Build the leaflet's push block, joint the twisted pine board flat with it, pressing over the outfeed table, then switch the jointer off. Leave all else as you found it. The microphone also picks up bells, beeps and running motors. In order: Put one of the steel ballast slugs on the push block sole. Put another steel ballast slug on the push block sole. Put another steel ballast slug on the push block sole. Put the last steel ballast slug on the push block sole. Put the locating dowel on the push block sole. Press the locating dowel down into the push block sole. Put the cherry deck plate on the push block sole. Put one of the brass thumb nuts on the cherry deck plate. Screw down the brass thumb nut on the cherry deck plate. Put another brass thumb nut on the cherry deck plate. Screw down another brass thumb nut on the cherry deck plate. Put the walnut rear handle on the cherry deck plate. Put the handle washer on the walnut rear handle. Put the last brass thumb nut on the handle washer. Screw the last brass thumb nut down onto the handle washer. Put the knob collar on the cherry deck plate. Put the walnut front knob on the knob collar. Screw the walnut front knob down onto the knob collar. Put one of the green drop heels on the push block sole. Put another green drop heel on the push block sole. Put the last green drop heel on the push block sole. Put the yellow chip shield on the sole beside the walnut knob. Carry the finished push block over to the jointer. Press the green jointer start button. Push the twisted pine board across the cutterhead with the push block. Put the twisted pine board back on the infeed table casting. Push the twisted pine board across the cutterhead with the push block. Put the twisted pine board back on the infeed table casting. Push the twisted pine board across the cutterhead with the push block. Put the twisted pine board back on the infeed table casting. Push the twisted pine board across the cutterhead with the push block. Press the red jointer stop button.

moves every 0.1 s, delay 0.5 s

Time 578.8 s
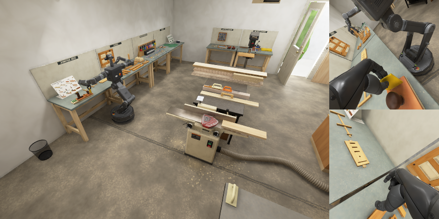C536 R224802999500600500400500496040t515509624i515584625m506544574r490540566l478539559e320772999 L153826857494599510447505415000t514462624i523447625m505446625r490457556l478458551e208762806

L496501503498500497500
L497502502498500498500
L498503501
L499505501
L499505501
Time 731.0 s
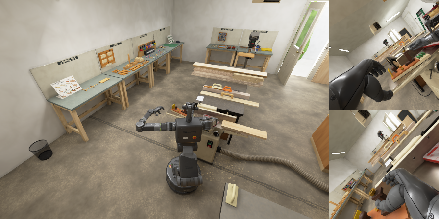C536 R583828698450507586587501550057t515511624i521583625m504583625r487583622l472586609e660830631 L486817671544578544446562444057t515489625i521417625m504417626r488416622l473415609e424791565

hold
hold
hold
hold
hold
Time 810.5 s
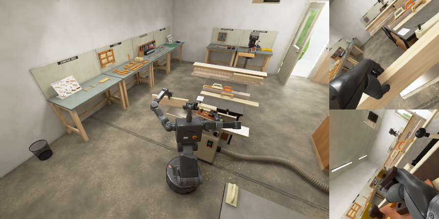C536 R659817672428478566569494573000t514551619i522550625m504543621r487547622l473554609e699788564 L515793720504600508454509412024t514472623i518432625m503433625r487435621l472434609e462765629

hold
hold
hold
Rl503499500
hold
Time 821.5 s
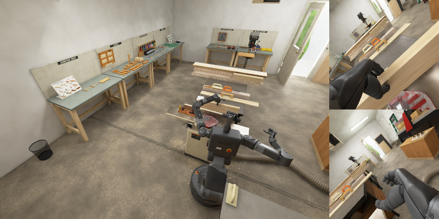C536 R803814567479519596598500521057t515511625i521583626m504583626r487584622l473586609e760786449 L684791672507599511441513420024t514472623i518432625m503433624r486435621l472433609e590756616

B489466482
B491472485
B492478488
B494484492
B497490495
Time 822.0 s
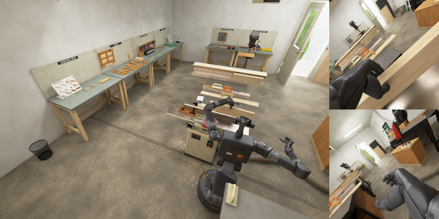C536 R829814534489519597599500511057t515511625i521583626m504583626r487584622l473586609e775786420 L721791651509599510434513426024t514472623i518432625m503433624r486435621l472433609e623756603

hold
hold
hold
hold
hold
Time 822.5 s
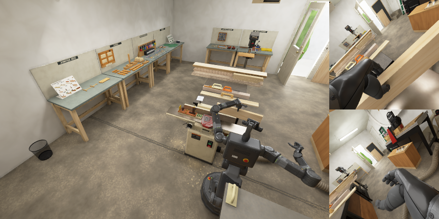C536 R840814518493519598600500507057t515511625i521583626m504583626r487584622l473586609e782786404 L737791639509599509430513429024t514472623i518432625m503433624r486435621l472433609e639756596

L499495498
L498495499
hold
hold
hold
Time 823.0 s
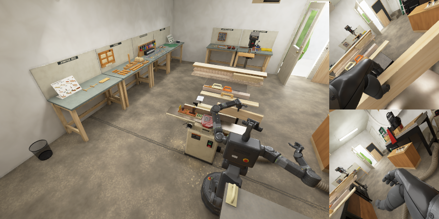C536 R840814518494520598600500506057t515511625i521583626m504583626r487584622l473586609e782786404 L738791639509599509430513429024t514472623i518432625m503433624r486435621l472433609e641756595

hold
hold
hold
hold
hold
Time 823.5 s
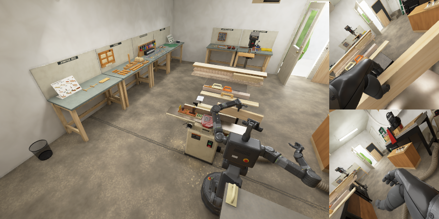C536 R841814517494520598600500506057t515511625i521583626m504583626r487584622l473586609e782786404 L738791639509599509430513429024t514472623i518432625m503433624r486435621l472433609e641756595

hold
hold
hold
hold
hold
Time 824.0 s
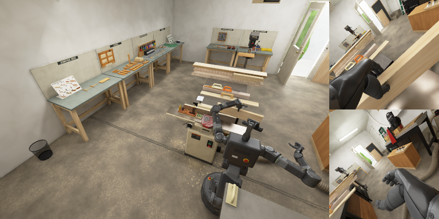C536 R841814517494520598600500506057t515511625i521583626m504583626r487584622l473586609e782786404 L738791639509599509430513429024t514472623i518432625m503433624r486435621l472433609e641756595

hold
hold
hold
hold
hold
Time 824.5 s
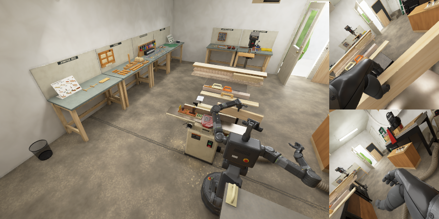C536 R841814517494520598600500506057t515511625i521583626m504583626r487584622l473586609e782786404 L738791639509599509430513429024t514472623i518432625m503433624r486435621l472433609e641756595

hold
hold
hold
hold
hold
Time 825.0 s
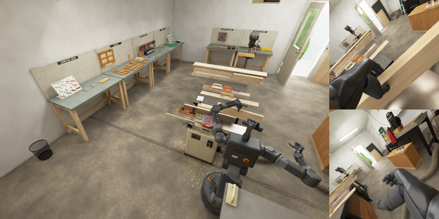C536 R841814517494520598600500506057t515511625i521583626m504583626r487584622l473586609e782786404 L738791639509599509430513429024t514472623i518432625m503433624r486435621l472433609e641756595

hold
hold
hold
hold
hold
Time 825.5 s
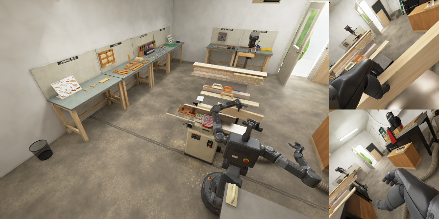C536 R841814517494520598600500506057t515511625i521583626m504583626r487584622l473586609e782786404 L738791639509599509430513429024t514472623i518432625m503433624r486435621l472433609e641756595

hold
hold
hold
hold
hold
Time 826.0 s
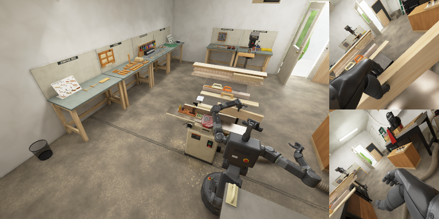C536 R841814517494520598600500506057t515511625i521583626m504583626r487584622l473586609e782786404 L738791639509599509430513429024t514472623i518432625m503433624r486435621l472433609e641756595

hold
hold
hold
Lt503454474r501505499l500501500
hold
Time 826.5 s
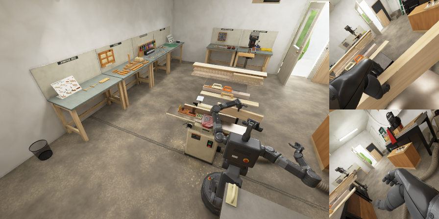C536 R841814517494520598600500506057t515511625i521583626m504583626r487584622l473586609e782786404 L738791639509599509430513429024t514472623i518432625m503433624r486435621l472433609e641756595

hold
hold
Lr501507498l504500499
hold
Ll503502499
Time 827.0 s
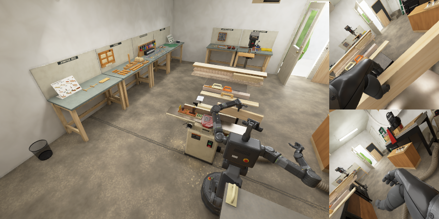C536 R841814517494520598600500506057t515511625i521583626m504583626r487584622l473586609e782786404 L738791639509599509430513429024t514472623i518432625m503433624r486435621l472433609e641756595

Ll500501500
Ll498500500
hold
Lt505455475l498501500
hold
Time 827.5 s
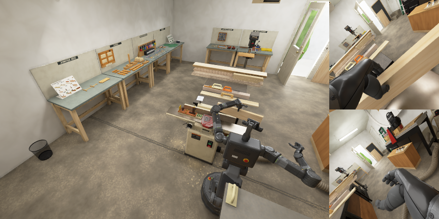C536 R841814517494520598600500506057t515511625i521583626m504583626r487584622l473586609e782786404 L738791639509599509430513429024t513472623i518432625m503433625r486434621l475433608e641756595

hold
Lt506454475l499502500
hold
hold
Ll499500500
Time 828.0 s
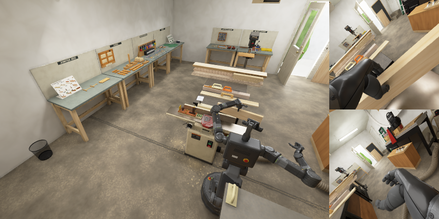C536 R841814517494520598600500506057t515511625i521583626m504583626r487584622l473586609e782786404 L738791639509599509430513429024t513472623i518432625m503433625r486434621l473433609e641756595

hold
hold
Ll501499500
hold
hold
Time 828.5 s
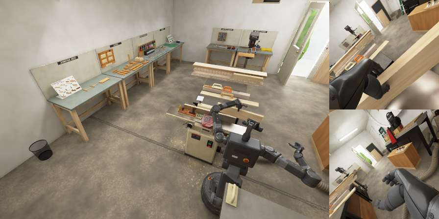C536 R841814517494520598600500506057t515511625i521583626m504583626r487584622l473586609e782786404 L738791639509599509430513429024t513472623i518432625m503433625r486435621l472434609e641756595

Ll500502500
hold
hold
Ll504500500
hold
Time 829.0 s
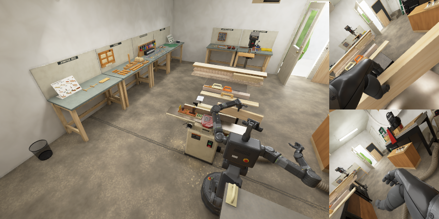C536 R841814517494520598600500506057t515511625i521583626m504583626r487584622l473586609e782786404 L738791639509599509430513429024t513472623i518432625m503433625r486435621l472433609e641756595

hold
Lm501510497l499501500
hold
Ll498500500
Lm501510496l498501500
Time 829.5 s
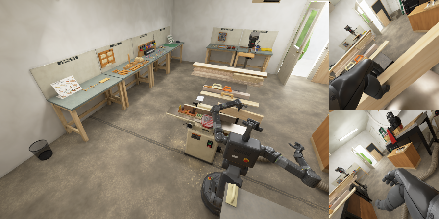C536 R841814517494520598600500506057t515511625i521583626m504583626r487584622l473586609e782786404 L738791639509599509430513429024t513472623i518432625m503433625r486435621l474433609e641756595

hold
hold
L500498497500499500500
L502502495l499499500
L507510492499497501500
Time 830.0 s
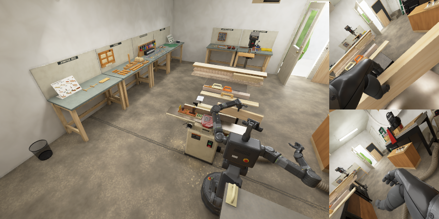C536 R841814517494520598600500506057t515511625i521583626m504583626r487584622l473586609e782786404 L738791639509599509430513429024t513472623i518432625m503433625r486435621l474433609e641756595

L511518489498495502500
L516525485497494503500l501501500
L518529483496494503500
L518529483496493502500e525504499
L517529484497493502500e525504498
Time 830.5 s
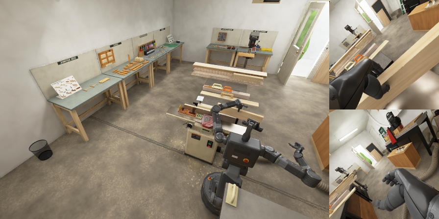C536 R841814517494520598600500506057t515511625i521583626m504583626r487584622l473586609e782786404 L739793638509599509431513429024t513472623i518432625m503433625r486435621l472433609e641756595

L515528485498494503500t505455475l503501500e526504497
L514527486498495503500e524508498
L510527489498496502500t506455475l499501500e519511500
L505526494498497501500l500501499e513510501
L501525497e507510502
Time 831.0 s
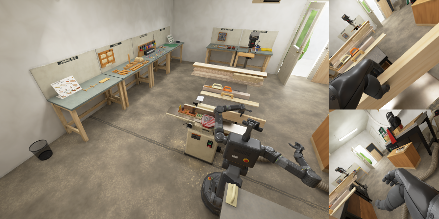C536 R841814517494520598600500506057t515511625i521583626m504583626r487584622l473586609e782786404 L747808631503600504439505421024t513472623i518432625m503433625r486434621l473433609e651759595

L499525498e505511503
L499525498e503512503
L499522499r500505498l498500501e504510502
L499518499t504455475l501500500e505509501
L498510500t505455475l498501500e502505501
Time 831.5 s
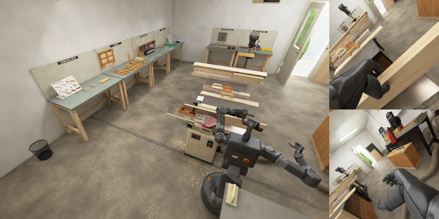C536 R841814517494520598600500506057t515511625i521583626m504583626r487584622l473586609e782786404 L753824626499600500445500417024t514472623i518432625m503433625r486435621l474434609e661763595

L497503498503500499500r501507498
L494503494505499498500t504455475l501501500
L492503489509499496500
L489503484513498493500
L488504481516498492500e494492499
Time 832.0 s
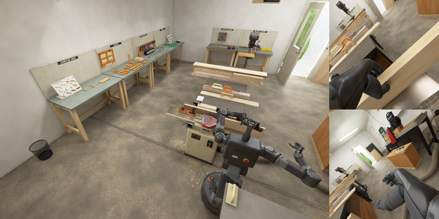C536 R841814517494520598600500506057t515511625i521583626m504583626r487584622l473586609e782786404 L754837625500600500445500417024t514472623i518432625m503433625r486435621l475434609e663769597

L487506480516498492500e497498500
L487509480516498492500e502504501
L487511481516498491500e504511503
L487514482516498491500l499501500e506517504
L488516483515498492500e509531506
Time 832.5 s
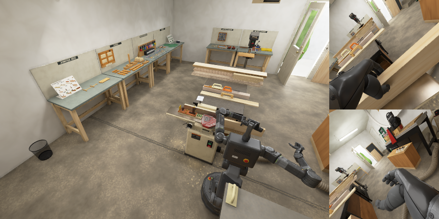C536 R841814517494519598600500506057t515511625i521583626m504583626r487584622l473586609e782786404 L751837621508598516447517417024t514472623i518432625m503433624r486435621l475434609e660767597

L489519485515498492500e509539507
L490522487515498491500e512545505
L490524488515498491500e511547504
L491525489515498491500e511551501
L492524491515498491500t506454475i502527489r501508497l498500500e510551498
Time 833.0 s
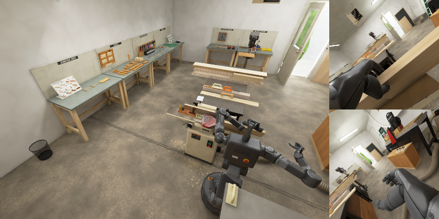C536 R841814517494519598600500506057t515511625i521583626m504583626r487584622l473586609e782786404 L747839612522587544454549426024t513472623i518432625m503433624r486435621l475434609e660769597

L492525491515498491500e509551495
L493525492514498492500i500525490l499499500e508550493
L495523493515499492500t505452473i495521492l500498500e506547490
L496524494515499492500i494519493e505547488
L497525496515499491500i496521492r501507498l499500500e503545485
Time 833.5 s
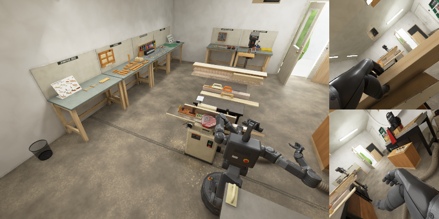C536 R841814517494519598600500506057t515511625i521583626m504583626r487584622l473586609e783786404 L743846605534566566466575443024t513473624i519433624m503433624r486435621l474435609e664789600

L497524497513499492500i497522491l500502500e500542485
L498517499509500494500e496533488
L498511500504500497500i496522492l501500500e495522493
Le497510497
L499502501
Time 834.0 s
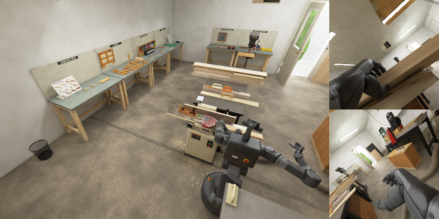C536 R841814517494519598600500506057t515511625i521583626m504583626r487584622l473586609e782786404 L741856601542539582481592466025t514473624i523434624m503434624r486435621l473433609e667813596

Lt507452473i498523491l499500500
hold
hold
hold
hold
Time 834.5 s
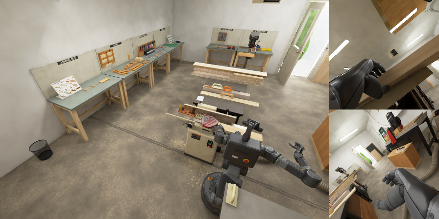C536 R841814517494519598600500506057t515511625i521583626m504583626r487584622l473586609e782786404 L741862600544523587489597480025t513473624i523434624m503433624r486434621l473434609e667827591

hold
hold
hold
Lt508452473i496523492m500509498l500499500
hold
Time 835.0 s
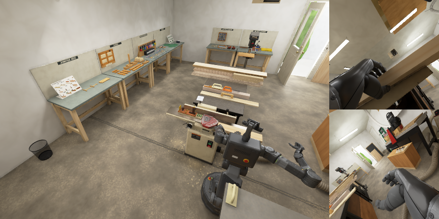C536 R841814517494519598600500506057t515511625i521583626m504583626r487584622l473586609e782786404 L740862601544523587489597479025t514474624i525434624m503433624r486434620l472434609e667827591

hold
hold
hold
hold
L499498500500500500500
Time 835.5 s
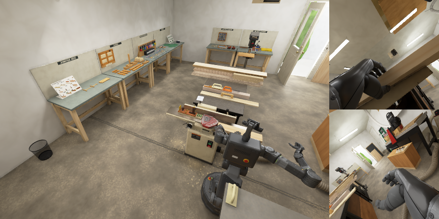C536 R841814517494519598600500506057t515511625i521583626m504583626r487584622l473586609e782786404 L740862600544523587489597479025t514474624i525434624m503433624r486434620l473434609e667827591

Li496524491r502508497l500501500
hold
hold
L500500501t506461482i497519494m501507498r500506498
Lt502486496i499507498m500502499r500502500
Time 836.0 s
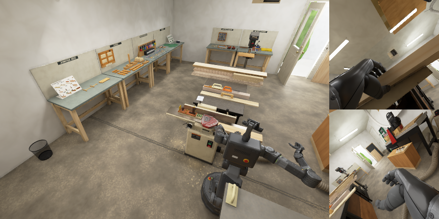C536 R841814517494519598600500506057t515511625i521583626m504583626r487584622l473586609e782786404 L740862600544523587489597480025t515474624i524434624m503433624r486434620l473433609e667827591

Lt500501500i501500500m500499500r500499500l500499500
L499500501t500501500i501499500l500498500
Lt500500499i500497500m500497500r500497500l500497500
Lt500500499i500497500m500497500r500497500l500497500
Lt500504499i500493500m500494500r500494501l500493500
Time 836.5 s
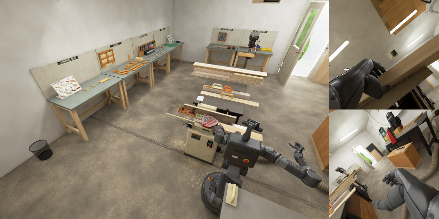C536 R841814517494519598600500506057t515511625i521583626m504583626r487584622l473586609e782786404 L741862600544522587489598481025t515474624i523434624m503433624r487434620l473434609e667827591

Lt500511500i499487501m500489501r500488501l500488500
Lt501515500i498484501m501486501r500485501l500485500
Lt500509501i498490501m501491501r500490500
Lt500503500i498497500
Li499502500r500499500
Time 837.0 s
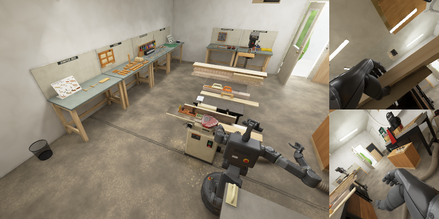C536 R841814517494519598600500506057t515511625i521583626m504583626r487584622l473586609e782786404 L740862600544523587489597480033t515478624i524431624m503430624r487431620l473431609e667828591

L499499500
L497500496498500500500t500499500e495504500
L494501490e490511498
L489502482e483520495
L487499478499500500500e480522494
